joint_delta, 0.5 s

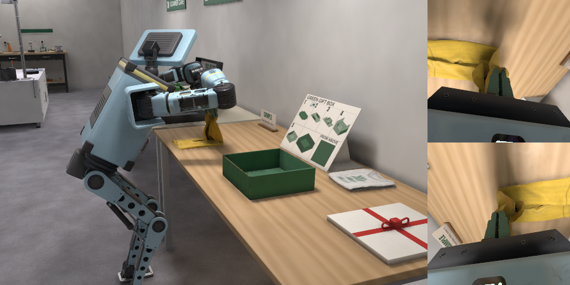R joints 128 26 -80 118 87 -97 0, 444 -57 963, 24 4 -97, -97 -4 -24, 4. L joints 133 27 -84 119 90 -93 7, 439 61 963, 24 -3 -97, 97 7 24, 4. Torso joints 340. Base. Camera -217 -2031 1404, 30 91 -27, 95 -32 -1

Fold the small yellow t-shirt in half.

R503505491565454501555499 L506501493562453502558499 B500500500
